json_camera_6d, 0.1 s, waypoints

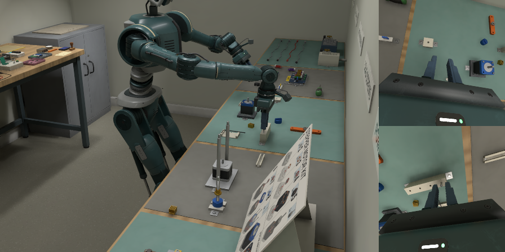R 298 -4 1620, 0 92 40, -38 37 -85, 18. L 320 -263 2034, 61 79 3, -42 36 -83, 26. Base. Camera 714, 0 -92 -40
{"right": {"position": [0.298, -0.004, 1.620], "rotation": [0.927, 0.148, -0.345, -0.375, 0.370, -0.850], "gripper": 0.018}, "left": {"position": [0.320, -0.263, 2.034], "rotation": [0.669, -0.497, -0.553, -0.419, 0.362, -0.833], "gripper": 0.026}, "base": [0.000, 0.000, 0.000]}

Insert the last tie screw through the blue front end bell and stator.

{"right": {"position": [0.298, 0.002, 1.624], "rotation": [0.927, 0.148, -0.345, -0.375, 0.370, -0.850], "gripper": 0.018}, "left": {"position": [0.320, -0.263, 2.034], "rotation": [0.669, -0.497, -0.552, -0.419, 0.362, -0.833], "gripper": 0.026}, "base": [-0.001, 0.000, 0.000]}
